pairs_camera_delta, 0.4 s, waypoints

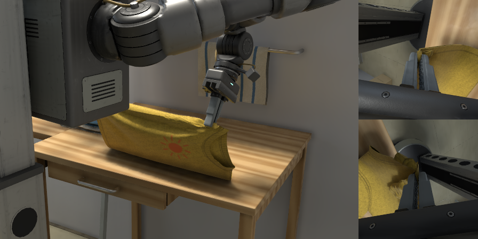R 77 7 1104, -31 94 -15, -47 -29 -83, 5. L -236 -64 1298, -31 94 -15, 47 29 84, 5. Base. Camera 524, 3 -95 -31

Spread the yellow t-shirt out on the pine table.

R: position x=-3 y=+1 z=-4 rotation rx=-1.6 ry=-0.4 rz=+1.2 grip=-5 | L: position x=-4 y=+2 z=-4 rotation rx=-1.3 ry=-0.3 rz=+0.9 grip=+1
